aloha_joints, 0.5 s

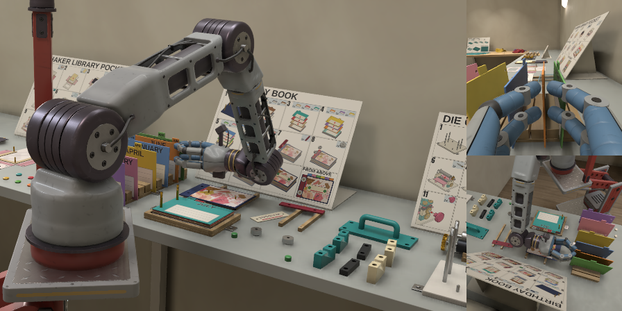R joints -44 66 86 84 90 -62, 534 592 97, -77 64 -4, 64 77 0, 6, tips 19 -11 147, 18 11 146, -18 12 146, -18 -12 146. Torso joints 403. Base. Camera 325 -1056 557, 20 94 -27, 98 -19 6
[-0.774, 1.149, 1.498, 1.463, 1.579, -1.077, 0.05, 0.019, -0.011, 0.147, 0.018, 0.011, 0.146, -0.018, 0.012, 0.146, -0.018, -0.012, 0.146, 0.403, 0.000, 0.000, 0.000]

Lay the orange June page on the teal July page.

[-0.783, 1.149, 1.499, 1.473, 1.573, -1.076, 0.04, 0.019, -0.009, 0.147, 0.018, 0.011, 0.147, -0.018, 0.011, 0.147, -0.018, -0.011, 0.146, 0.403, 0.000, 0.000, 0.000]
